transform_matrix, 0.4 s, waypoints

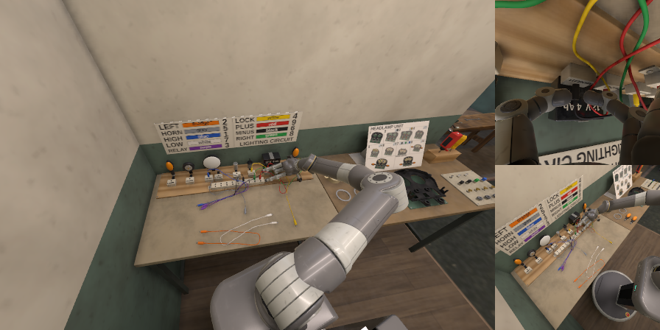R 669 -396 52, 71 17 -68, -21 98 3, 16, tips 0 -21 157, 30 125 157, 0 19 160, -30 123 159. Base. Camera 14 123 889, 64 -29 -71, -41 -91 0
matrix: -0.675 -0.206 0.709 0.669 -0.121 0.978 0.169 -0.396 -0.728 0.028 -0.685 0.052; gripper: 0.016; thumb: 0.000 -0.021 0.157; index: 0.030 0.125 0.157; middle: 0.000 0.019 0.160; ring: -0.030 0.123 0.159
base: 0.000 0.000 0.000

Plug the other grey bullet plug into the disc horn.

matrix: -0.751 -0.198 0.630 0.650 -0.095 0.977 0.193 -0.401 -0.654 0.085 -0.752 0.100; gripper: 0.015; thumb: 0.000 -0.020 0.157; index: 0.030 0.124 0.157; middle: 0.000 0.018 0.160; ring: -0.030 0.126 0.156
